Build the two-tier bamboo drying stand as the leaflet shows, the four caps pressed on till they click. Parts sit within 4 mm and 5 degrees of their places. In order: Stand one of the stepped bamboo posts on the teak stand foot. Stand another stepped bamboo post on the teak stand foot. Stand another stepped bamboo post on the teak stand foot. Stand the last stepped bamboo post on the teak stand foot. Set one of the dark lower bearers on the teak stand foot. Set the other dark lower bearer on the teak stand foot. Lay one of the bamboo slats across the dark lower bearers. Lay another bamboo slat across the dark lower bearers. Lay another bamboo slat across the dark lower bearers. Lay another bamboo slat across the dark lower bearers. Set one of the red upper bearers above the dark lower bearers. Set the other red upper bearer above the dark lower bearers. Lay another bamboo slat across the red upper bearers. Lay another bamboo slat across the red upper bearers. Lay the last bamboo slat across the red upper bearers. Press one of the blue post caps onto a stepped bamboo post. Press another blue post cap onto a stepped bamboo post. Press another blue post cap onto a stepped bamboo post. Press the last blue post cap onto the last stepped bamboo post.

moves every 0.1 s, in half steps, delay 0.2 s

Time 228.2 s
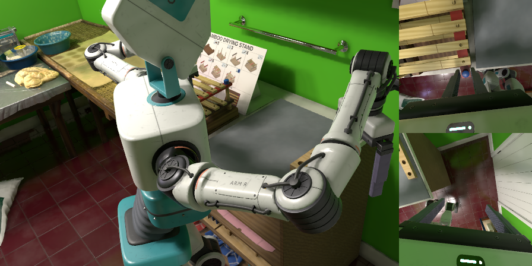C534 R572653419500600500524500403128e530612362 L465687582500600500565500424033e390628581

L500490500
L500476498
L504456496
L513440495e520490518
L531430489e543468530
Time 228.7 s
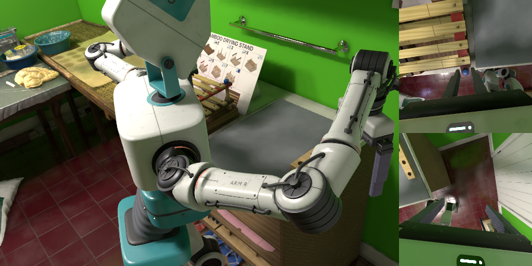C534 R572653419500600500524500403128e530612362 L465681581500600500565500424033e391627582

L548428481500500502540e564454541
L557438477500500500540e568458539
L552450479498500500540e565468533
L538466486498498500540e550478521
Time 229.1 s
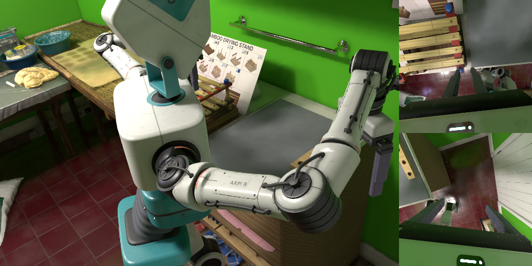C534 R572653419500600500525500403128e530612362 L474666578500600500565500424033e403620590

L525480490500498500540e531486513
L513490495500500500535
hold
hold
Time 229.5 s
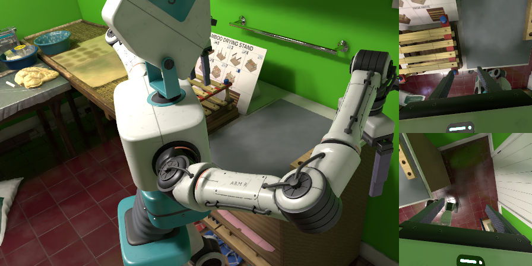C534 R572653419500600500525500403128e530612362 L480661576499600500565501424073e411616593

hold
hold
hold
hold
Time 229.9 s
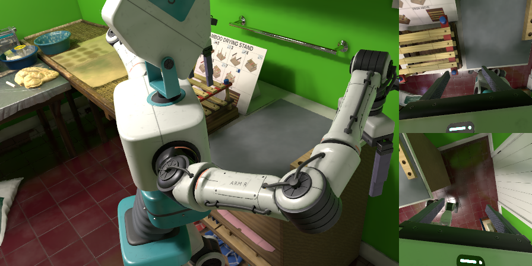C534 R572653419500600500525500403128e530612362 L480661576500600500565500424100e411616593

hold
hold
hold
hold
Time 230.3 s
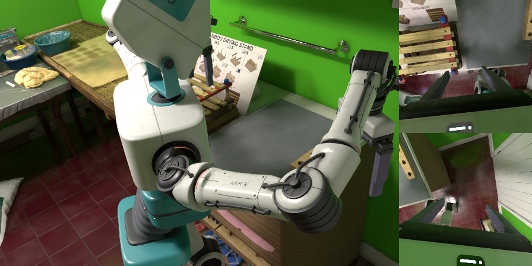C534 R572653419500600500525500403128e530612362 L480661576500600500565500424100e411616593

hold
hold
hold
hold
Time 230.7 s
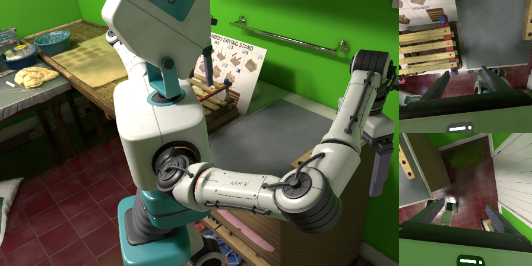C534 R572653419500600500525500403128e530612362 L480661576500600500565500424100e411616593

done
